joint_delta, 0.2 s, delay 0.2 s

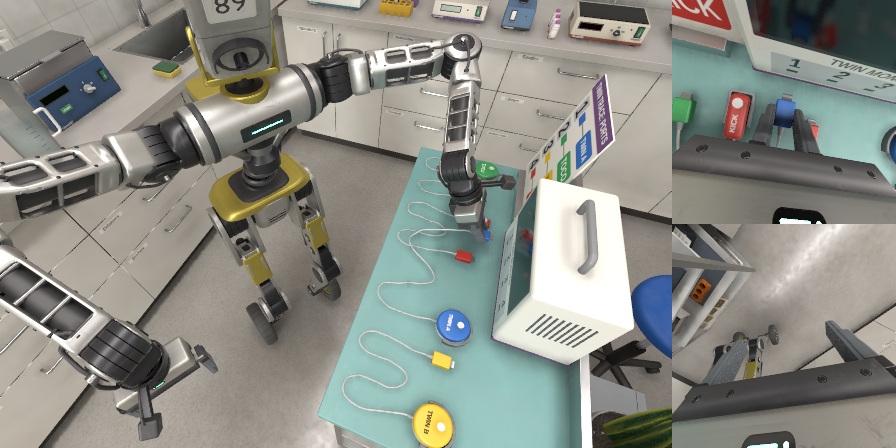R joints -37 118 21 105 108 -67 25, 401 -385 82, 0 0 -100, 0 -100 0, 110. L joints 107 59 -123 111 -120 68 -88, 493 332 52, 43 26 -87, 52 -86 0, 25. Torso joints 440. Base. Camera 688 -234 731, -50 35 -79, 60 80 -2

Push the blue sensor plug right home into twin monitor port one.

L491491503461509481475490 B500500500
